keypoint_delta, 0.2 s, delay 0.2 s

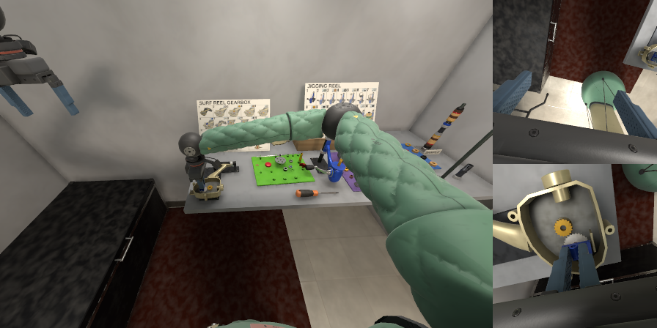R -191 550 493, 0 100 0, 3 0 -100, 11. L -532 193 438, 0 100 0, 100 0 7, 110. Base. Head -4 41. Camera 1426, 0 66 75, 100 0 0

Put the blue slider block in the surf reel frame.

R501505499499500489500500511 L500500500 B500500500
